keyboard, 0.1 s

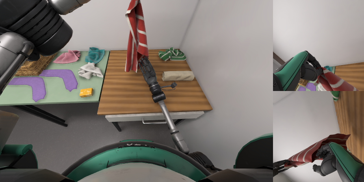R 47 321 427, -51 -81 28, 4 30 95, 29, tips 15 25 125, 21 69 125, 4 69 126, -12 70 122, -27 72 109. L -1 81 502, -24 88 40, 46 47 -75, 0, tips 15 -43 122, 16 -58 125, 5 -55 125, -12 -50 121, -28 -52 109. Base. Head 0 52. Camera 1349, 0 82 57, 100 0 0

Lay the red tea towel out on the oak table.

R> a4 r3 w2 e1
